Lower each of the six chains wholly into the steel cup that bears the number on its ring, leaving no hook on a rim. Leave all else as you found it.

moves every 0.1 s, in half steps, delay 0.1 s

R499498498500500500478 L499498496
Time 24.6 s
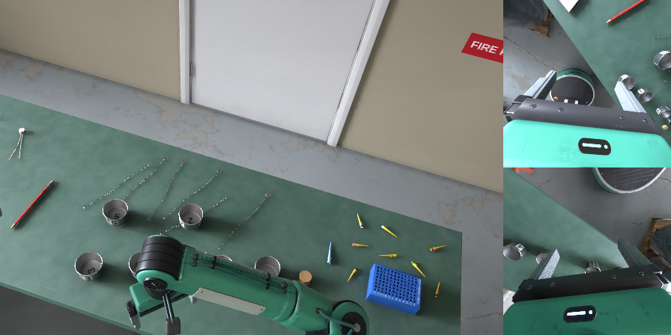C552 R481740348501600501411501454110e564722334 L376726387500600499588501547110e337708311

R500498506500494500500e502496499 L494502493
R501498516500486500500e502490499 L485510490e479496492
R503498541500470500500e501488502 L468520482e455492482
R505498567500450500500e496490507 L450528473502498499500e436492466
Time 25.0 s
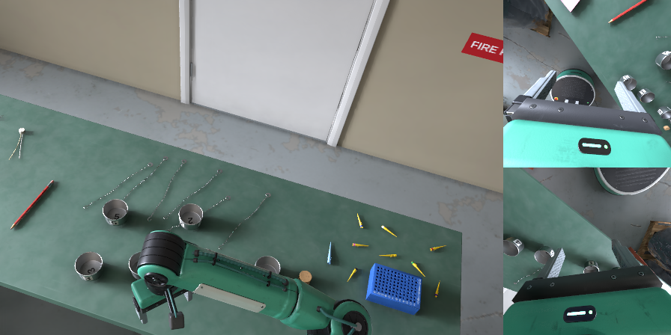C552 R482740352500600500417500444088e565720334 L373729385500600499588501547110e332708309

R508498593502432499500e487502518 L441532467e424492460
R509498610502420499500e479508527 L436534464500498500500e429488456
R511508618500414500500e472512533 L448530471e443486462
R512522621502414499500e470518534 L467522480499498498500e464484475
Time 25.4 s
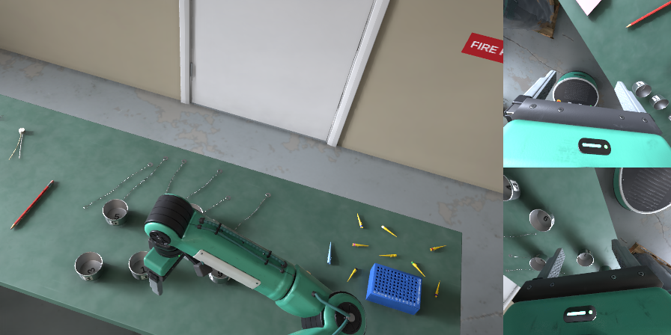C552 R484740375500600499460500408088e561720338 L360736379499600500588501548110e317705300

R512542621502414499500e470518532 L484512488e484486488
R512558619502412501500e466520533
R512570619502412501500
R512580619502414499500
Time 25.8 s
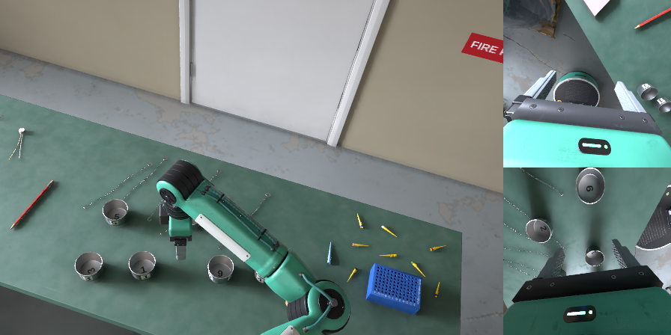C552 R486752401500600499523499403088e554725345 L358738377500600500587500548110e314704298

R509576612502418499500
R508562600502426501500
R505542576504444501500
R504526549504464499500 L499496496
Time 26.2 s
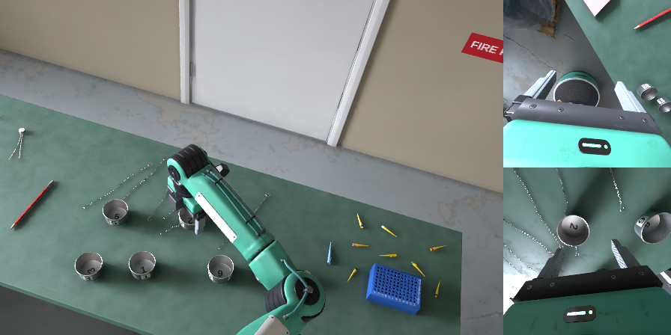C552 R488765423500600499569499427088e544731352 L358738378500600500587500548110e314704298

R503510524504480499500
hold
R499498498
hold
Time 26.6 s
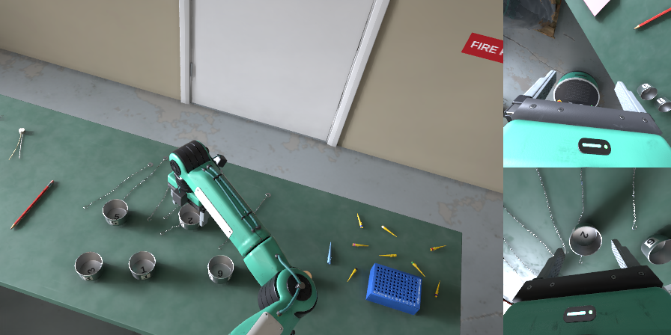C552 R489767426500600500575500434088e543732353 L358738377500600500587500548110e314704298

hold
hold
R499496498 L499498496
R499494496 L498498494
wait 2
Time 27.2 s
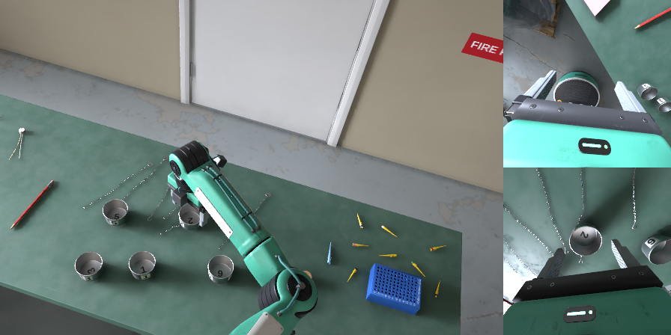C552 R489767426500600500575500434088e543732353 L358738377500600500587500548110e314704298

hold
R500512500
R501526504
R503538503
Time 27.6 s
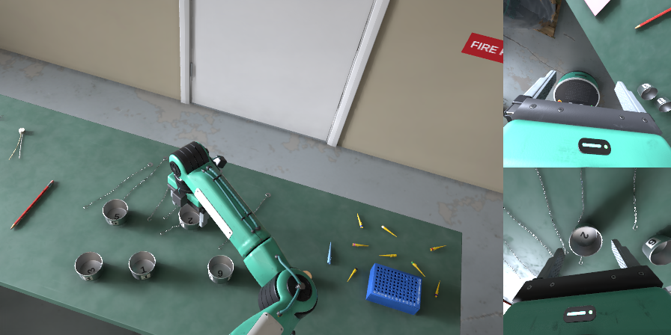C552 R489770427500600500575500434088e543732353 L358738377500600500587500548110e314704298

R502540501
R499532498
R499518496
R499506496
